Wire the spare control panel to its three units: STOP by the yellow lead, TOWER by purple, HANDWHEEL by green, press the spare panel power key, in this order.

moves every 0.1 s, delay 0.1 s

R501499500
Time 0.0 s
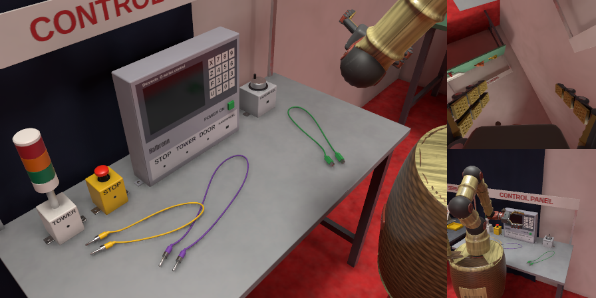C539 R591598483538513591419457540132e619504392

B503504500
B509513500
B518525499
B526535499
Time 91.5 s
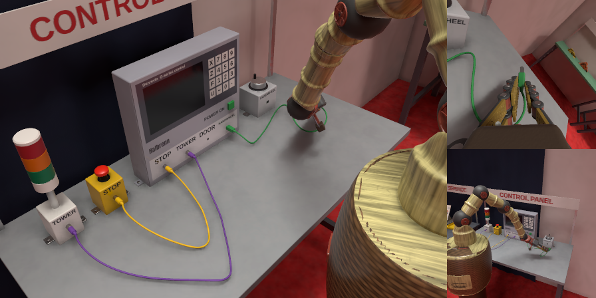C539 R579695554538546580576435501013e568574446

R475504503503489477500
R475505502503490477500
R475505502503492477500
R475505502503492477500
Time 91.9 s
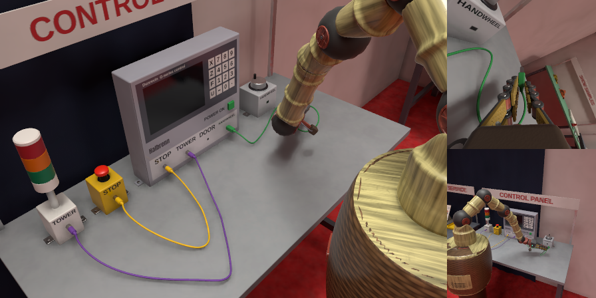C539 R568697557538530588547413510013e561586447

R475506503503493477500
R474508504503494477500
R474512507502496482500
R475516510501497488500
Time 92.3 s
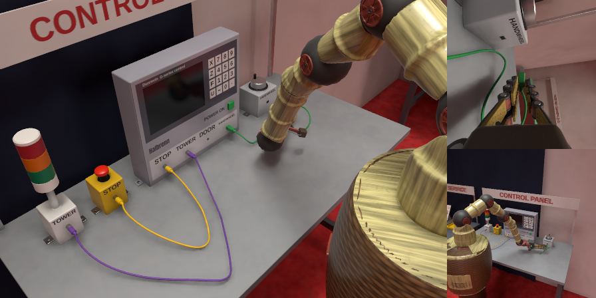C539 R556701559537514592513401510013e554601447

R480516512501498494500
R486513510500499498500
R494506505
R499500500
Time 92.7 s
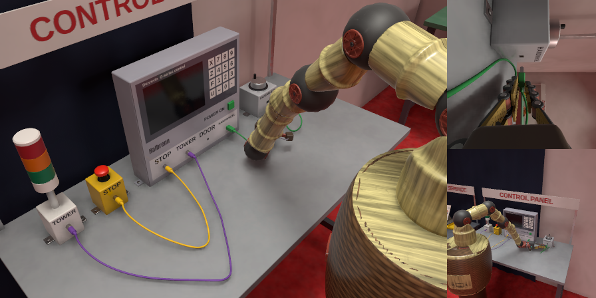C539 R547709565536508593500400509013e550617446

hold
hold
hold
R496496504501498500500
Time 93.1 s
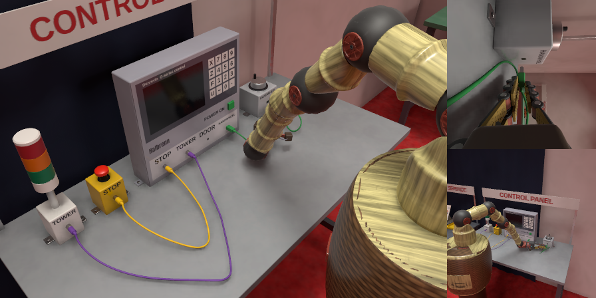C539 R547709565536509593501400509013e550617446

R492495508502496499500
R492495508
R494496505
R495497504
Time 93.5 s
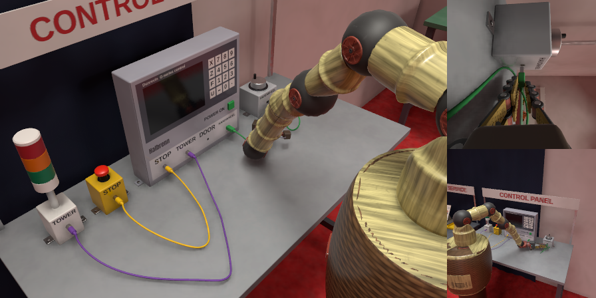C539 R544708568533507594499400508013e550620447

R493497505
hold
hold
hold
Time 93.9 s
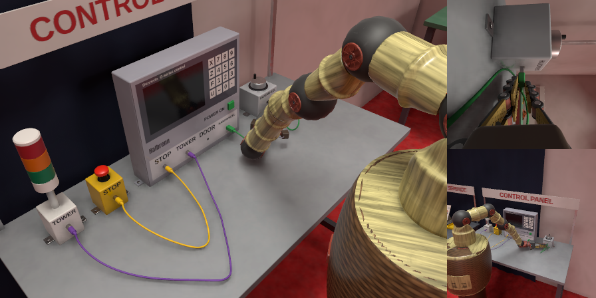C539 R544708568535507594499400507013e550622447

R500497500
R506496495
R511497490
R514496487
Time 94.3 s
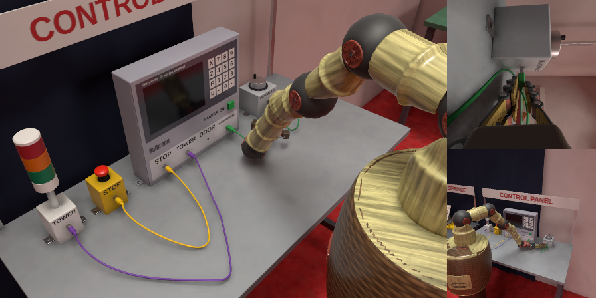C539 R544709568533507594499400508013e550620447

R510496490
R504496495
R501498498
hold
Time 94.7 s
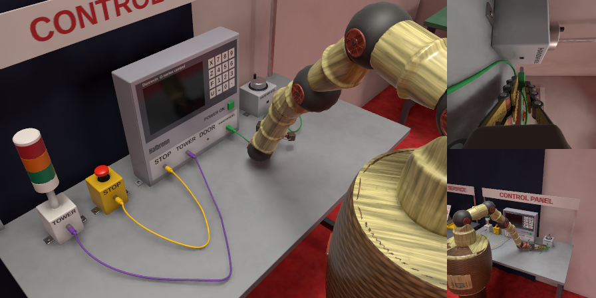C539 R548708565532507594500400508013e552616446

hold
hold
R495497502500499501500
R490498506
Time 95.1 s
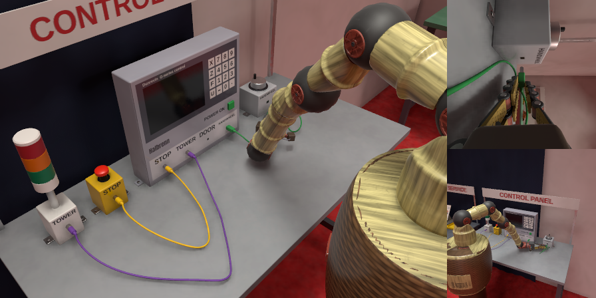C539 R548708565533507594499400508013e552617446

R490498507501499501500
R493498505
R495497504
R496497503
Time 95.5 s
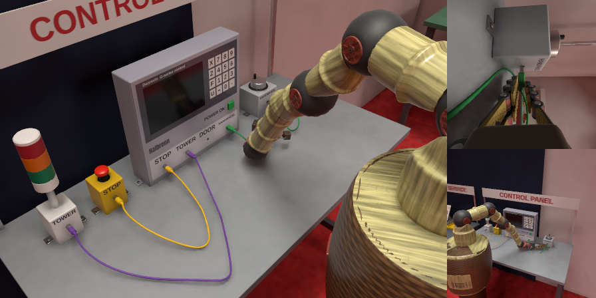C539 R543709568531507595501400507013e551620446

R497498502
hold
hold
hold
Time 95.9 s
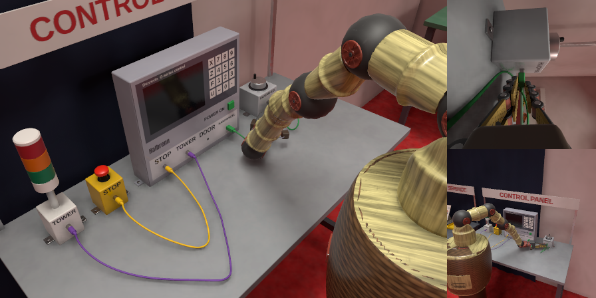C539 R542708569532506595501400507013e550621447

hold
R497498502
R493498505
R491498508
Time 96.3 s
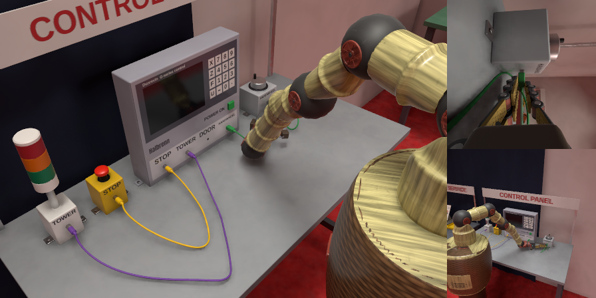C539 R542708569532506595501400506013e550621447

R490498509
R491498508
hold
hold
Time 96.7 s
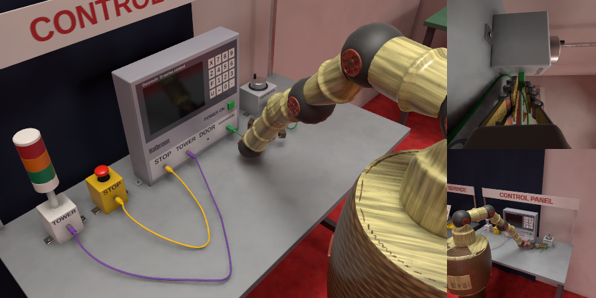C539 R541708570534506594501400506013e549624446

R498497503
R502497499499497500514
R503498498
R502498498
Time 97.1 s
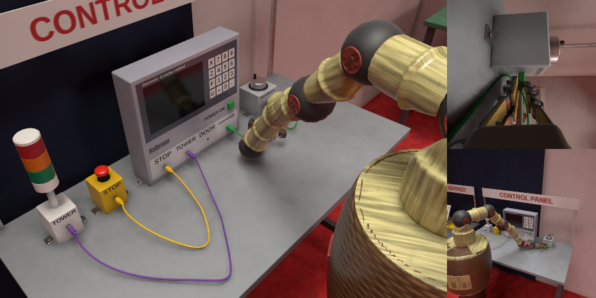C539 R541708570533506594501400506013e549623447

hold
hold
hold
hold
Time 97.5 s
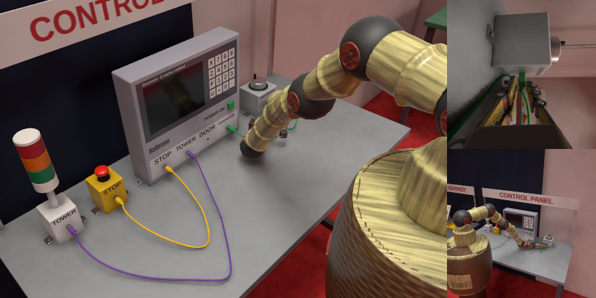C539 R541709570531507595501400507025e550622447

hold
hold
hold
R500496488
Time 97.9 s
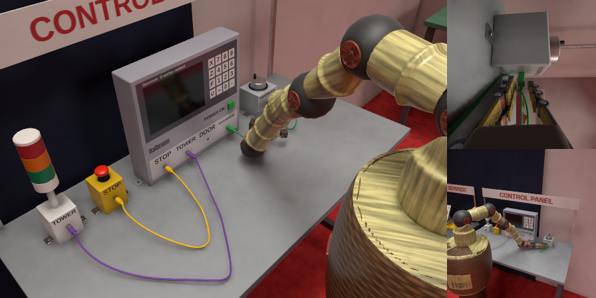C539 R541708570531507595501400507027e550621447

R498494476
R496492466500500501500
R494489461499500503473
R491484462497500510500
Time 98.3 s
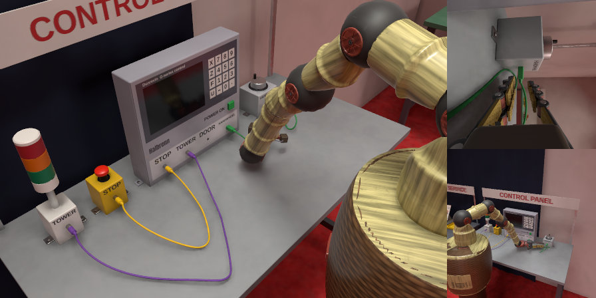C539 R540707559530508595502400508027e548615444

R487479466495500517500
R485475471493500523500
R483473474492501527500
R481473476491502529500
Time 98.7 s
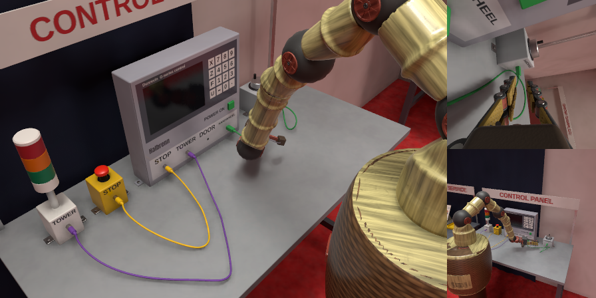C539 R533698545525523594529406516019e544593439

R479476474490503529500
R478481472489504528500
R476485472488505528500
R471488479489505525500
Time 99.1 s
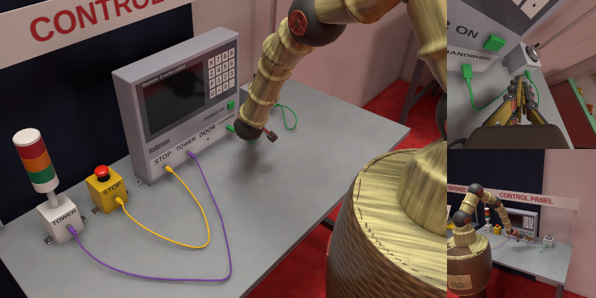C539 R524690533514545588566430526000e544569432

R467489488490505521500
R471494500493504514500
R479496509
R490498508
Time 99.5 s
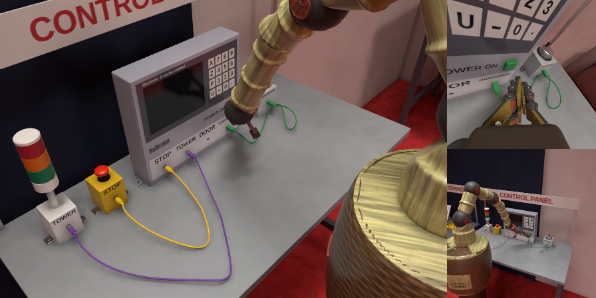C539 R511687531506557582584452527000e544560428

R497497502
hold
Re484486520
hold
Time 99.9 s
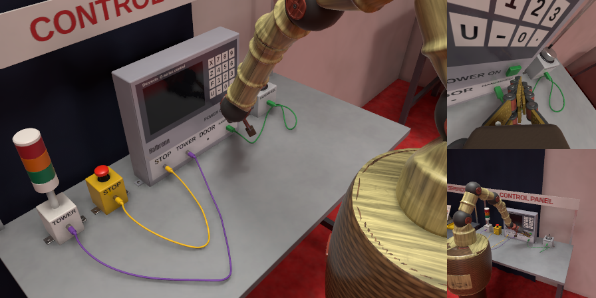C539 R509687532506558582584453528000e542560429

hold
hold
hold
R501498499
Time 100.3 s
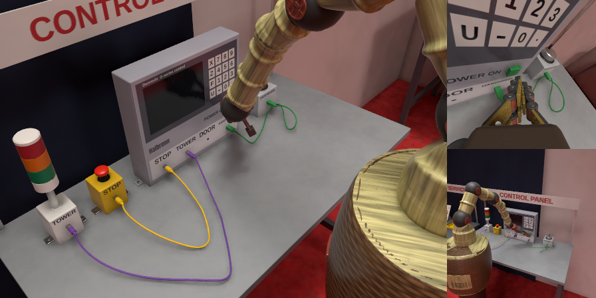C539 R509687532506557582584453528000e542561429

hold
hold
R497498502
R493498505
R491498507
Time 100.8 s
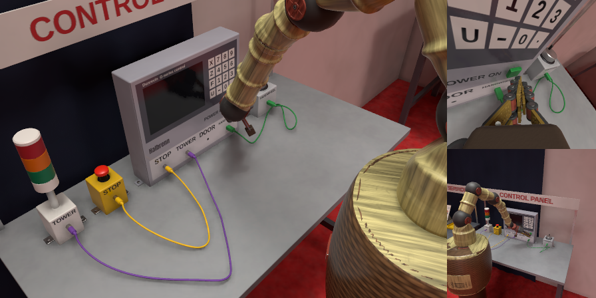C539 R508687534506557582584453528000e542561429

R492497506
R494496504
hold
hold
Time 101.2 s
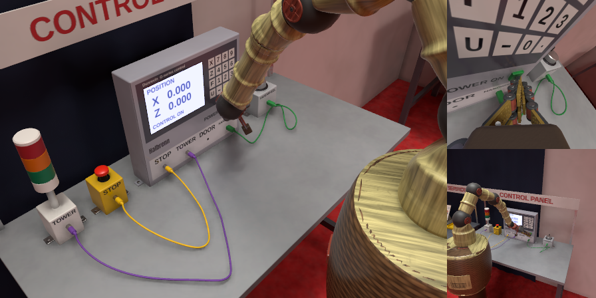C539 R507687535506558581584453527000e541562431

R503496497
R510495490501499501540
R519492482500499501540
R526488476500500500540
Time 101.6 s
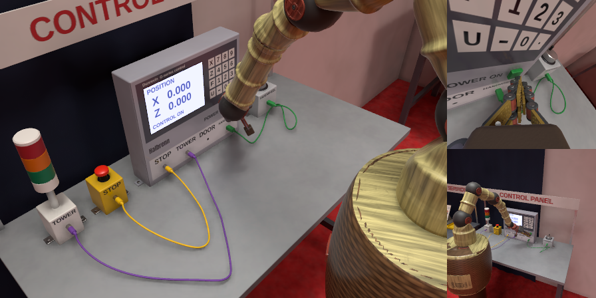C539 R509687533505558582584453528000e542561429

R530482473500500500540
R532478471500500500540
R532477471500500500540
R531478471500501499540
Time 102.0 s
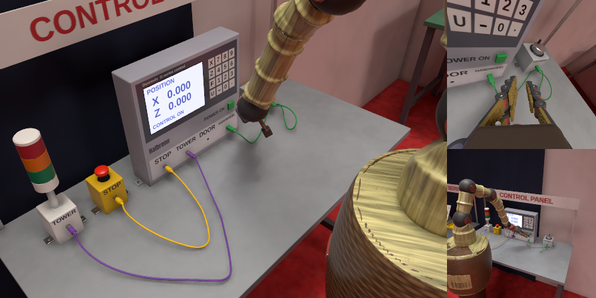C539 R522679521504558581584454529024e550551422

R530479473500501499540
R527481475500501500540
R522485480501501500534
R516489486
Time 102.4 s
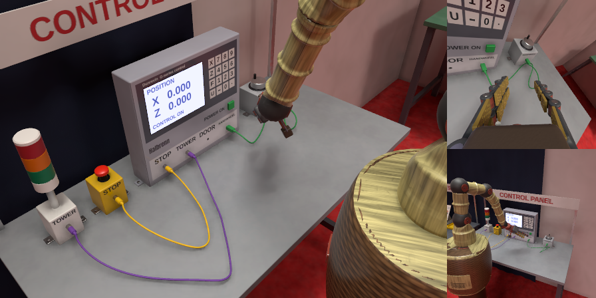C539 R533671509504558581584454528060e558540413

R509494493
Re484486518
Re484488520
Re487490516
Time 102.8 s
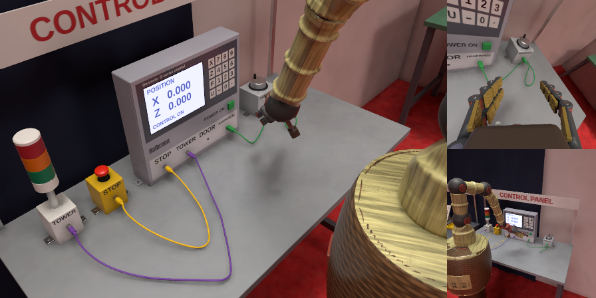C539 R536669507505557582584453528080e560537412

R501497498500500500500
hold
hold
hold
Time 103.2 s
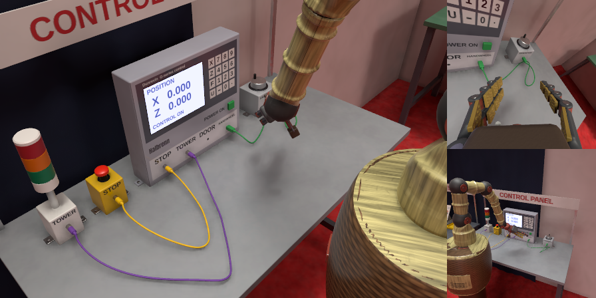C539 R536669507505557582584453528080e559535413

hold
hold
hold
hold
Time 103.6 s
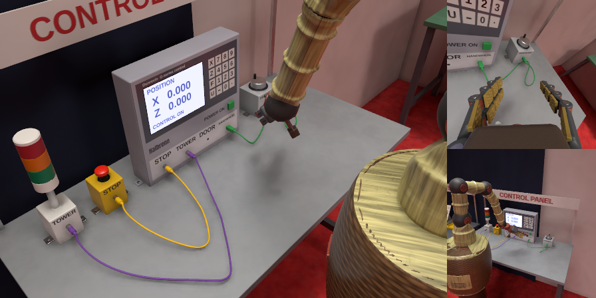C539 R536669507505558582584453528080e559536413

R501498498
hold
hold
hold
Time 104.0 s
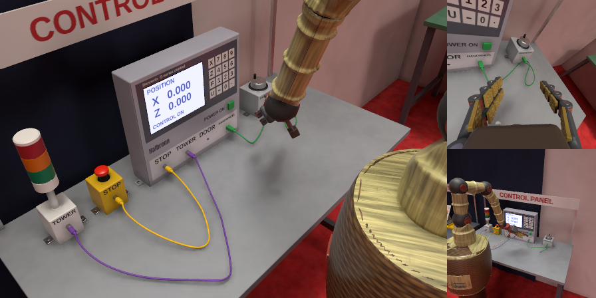C539 R536669507505557582584453528080e559535413

hold
hold
hold
hold
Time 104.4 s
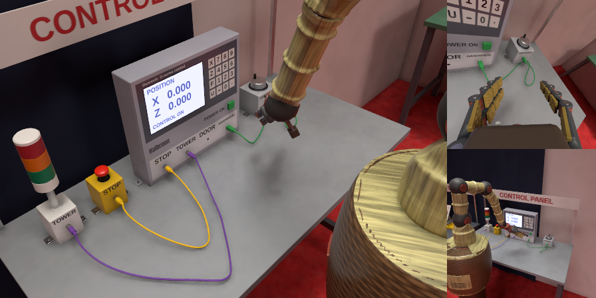C539 R536669507505557582584453528080e559536413

done
